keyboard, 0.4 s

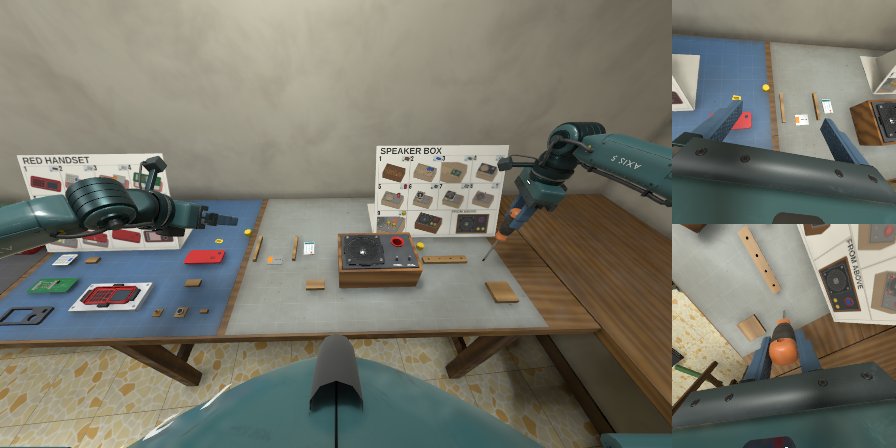R 459 385 431, -3 100 0, 27 1 96, 31. L -297 349 397, 19 71 67, 97 -3 -25, 110. Base. Head 0 43. Camera 567, 0 68 73, 100 0 0

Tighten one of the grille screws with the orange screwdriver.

R> r11 x10
